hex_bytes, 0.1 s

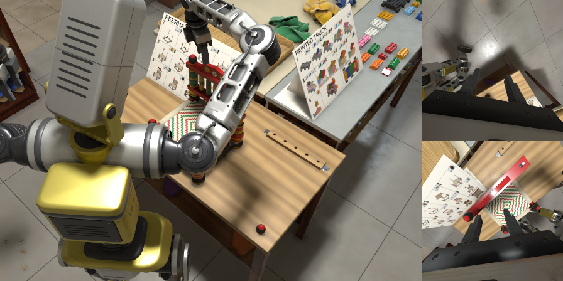R -24 787 979, 12 99 4, 31 0 -95, 48. L -609 820 850, 0 100 0, 1 0 100, 54. Base. Camera 1899, 0 78 62, 100 0 0

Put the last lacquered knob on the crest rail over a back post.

7D189C89283B806665911800800800800800800822800800800
